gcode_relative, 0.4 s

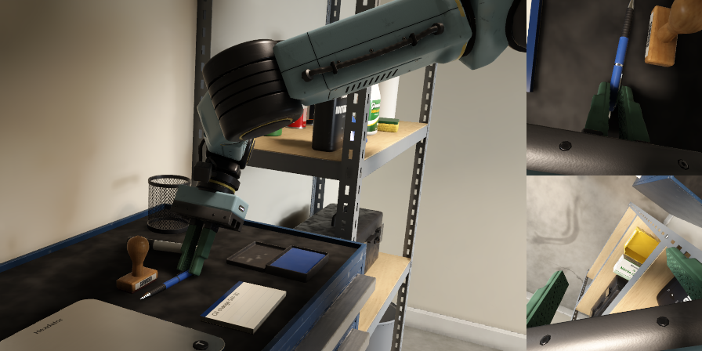R 421 20 357, 0 0 -100, 0 100 0, 110. L 298 547 16, -34 37 -86, 74 67 0, 11. Camera -501 732 351, 91 -34 -22, -33 -94 6

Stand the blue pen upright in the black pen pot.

T2 G91 G1 X0.7 Y0.7 Z21.4 A-0.4 B-4.9 C3.5 S0.2
